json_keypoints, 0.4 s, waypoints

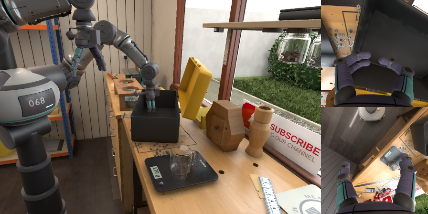R 324 23 357, 0 0 -100, 0 100 0, 83, tips 0 -50 96, 8 49 97, -8 49 97. L 332 329 134, 0 0 -100, -68 74 0, 12, tips 0 12 84, 8 -11 85, -8 -11 85. Camera 722 -346 462, -42 83 -37, 89 46 3
{"right": {"points": [324.3, 23.0, 477.4, 324.3, -28.6, 357.4, 324.1, 74.6, 357.4], "thumb": [0.0, -49.8, 96.1], "index": [7.6, 49.0, 96.9], "middle": [-7.6, 49.0, 96.9]}, "left": {"points": [332.1, 328.9, 253.6, 321.3, 340.3, 133.5, 342.9, 316.8, 133.6], "thumb": [0.0, 12.1, 84.1], "index": [7.6, -11.0, 84.8], "middle": [-7.6, -11.3, 85.1]}}

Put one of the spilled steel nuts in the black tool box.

{"right": {"points": [324.2, 22.6, 477.3, 324.2, -28.9, 357.3, 324.0, 74.3, 357.4]}, "left": {"points": [377.5, 256.6, 241.7, 361.7, 261.7, 121.7, 393.3, 251.4, 121.7], "thumb": [0.0, 12.5, 84.7], "index": [7.6, -11.7, 84.8], "middle": [-7.6, -12.2, 85.1]}}
